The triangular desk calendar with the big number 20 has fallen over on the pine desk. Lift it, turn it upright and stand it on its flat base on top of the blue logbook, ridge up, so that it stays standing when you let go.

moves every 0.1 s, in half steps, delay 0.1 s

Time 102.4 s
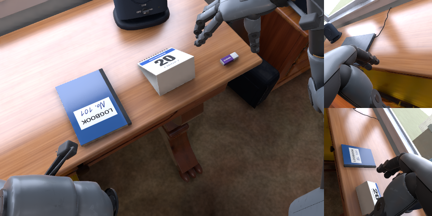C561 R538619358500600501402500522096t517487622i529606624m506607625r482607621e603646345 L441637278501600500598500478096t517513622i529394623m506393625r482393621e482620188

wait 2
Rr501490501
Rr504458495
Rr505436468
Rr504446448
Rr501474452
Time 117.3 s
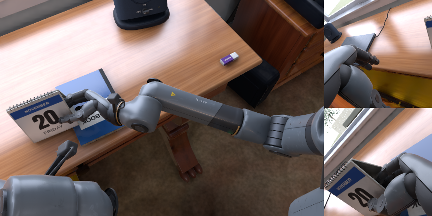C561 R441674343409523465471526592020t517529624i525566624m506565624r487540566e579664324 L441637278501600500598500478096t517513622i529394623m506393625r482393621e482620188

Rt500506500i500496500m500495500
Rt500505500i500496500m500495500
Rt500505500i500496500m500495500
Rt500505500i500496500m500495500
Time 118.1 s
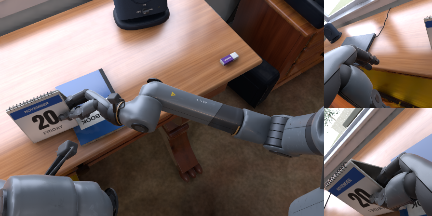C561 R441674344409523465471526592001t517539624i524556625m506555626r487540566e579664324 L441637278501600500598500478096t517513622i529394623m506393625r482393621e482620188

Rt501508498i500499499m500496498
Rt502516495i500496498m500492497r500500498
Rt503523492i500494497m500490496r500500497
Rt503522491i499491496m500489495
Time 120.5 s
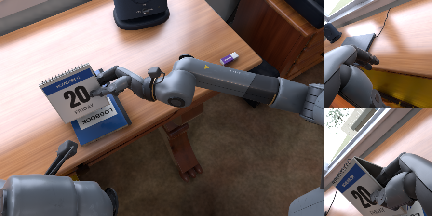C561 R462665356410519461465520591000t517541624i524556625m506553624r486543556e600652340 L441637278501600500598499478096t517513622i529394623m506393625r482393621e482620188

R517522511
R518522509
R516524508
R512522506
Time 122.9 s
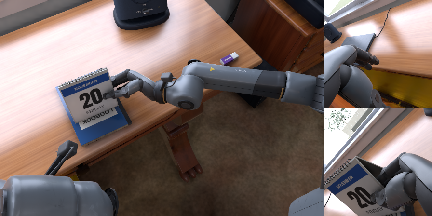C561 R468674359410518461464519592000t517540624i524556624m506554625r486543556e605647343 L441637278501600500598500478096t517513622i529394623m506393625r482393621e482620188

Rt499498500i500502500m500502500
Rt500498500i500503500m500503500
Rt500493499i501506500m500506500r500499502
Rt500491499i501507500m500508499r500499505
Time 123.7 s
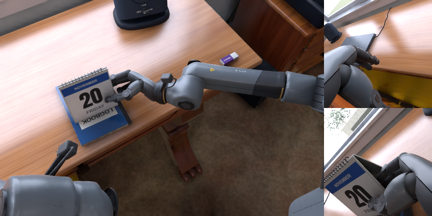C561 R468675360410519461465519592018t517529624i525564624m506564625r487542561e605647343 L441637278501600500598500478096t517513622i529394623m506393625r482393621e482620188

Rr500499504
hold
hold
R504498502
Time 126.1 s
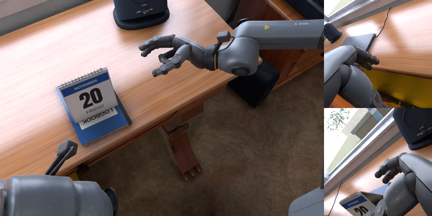C561 R497649368410519461465519591072t516503623i528591625m506591624r487541567e629606350 L441637278501600500598499478096t517513622i529394623m506393625r482393621e482620188

hold
hold
hold
hold
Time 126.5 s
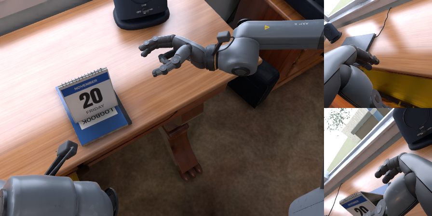C561 R497649368410519461464519591072t516503623i528591625m506591624r487541567e629606350 L441637278501600500598500478096t517513622i529394623m506393625r482393621e482620188

hold
hold
hold
hold
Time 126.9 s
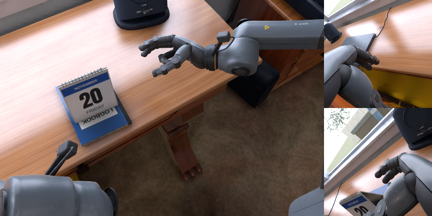C561 R497649368410519461464519591072t516503623i528591625m506591624r487541567e629607350 L441637278501600500598500478096t517513622i529394623m506393625r482393621e482620188

done
